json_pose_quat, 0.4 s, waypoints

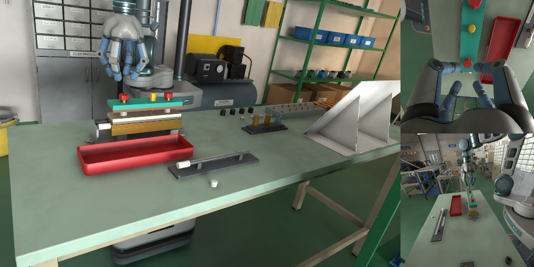R 403 -254 210, 0 0 -100, 81 -59 0, 46, tips 0 -32 158, 32 0 158, 0 32 158, -32 0 158. Base. Camera 1212 -486 404, -77 50 -40, 49 86 14
{"arm": {"position": [0.403, -0.254, 0.210], "rotation": [0.000, -0.891, -0.454, 0.001], "gripper": 0.046, "thumb": [0.000, -0.032, 0.158], "index": [0.032, 0.000, 0.158], "middle": [0.000, 0.032, 0.158], "ring": [-0.032, 0.000, 0.158]}, "base": [0.000, 0.000, 0.000]}

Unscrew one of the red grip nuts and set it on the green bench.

{"arm": {"position": [0.407, -0.248, 0.207], "rotation": [0.001, -0.913, -0.407, 0.000], "thumb": [0.000, -0.033, 0.158], "index": [0.033, 0.000, 0.158], "middle": [0.000, 0.032, 0.157], "ring": [-0.033, 0.000, 0.158]}}
